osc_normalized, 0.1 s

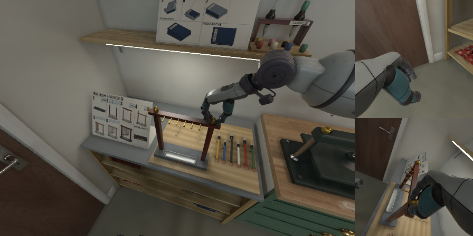R 508 -161 1158, -1 0 -100, 48 88 -1, 14, tips 21 41 153, 30 77 154, 5 75 154. L 215 324 365, 25 1 -97, -25 -97 -7, 40, tips 21 -27 153, 30 -88 154, 6 -88 155. Base. Camera 132 -3 1536, 72 -2 -70, -3 -100 0

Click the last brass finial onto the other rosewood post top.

[0.000, 0.000, 0.000, 0.000, 0.000, 0.000, 1.00, 0.004, 0.016, -0.006, 0.000, 0.000, 0.000, 0.000, 0.000, 0.000, 0.000, 0.000, 0.000, 0.000, 0.000, 0.000, 0.32, 0.000, 0.000, 0.000, 0.000, 0.000, 0.000, 0.000, 0.000, 0.000, 0.000, 0.000, 0.000]
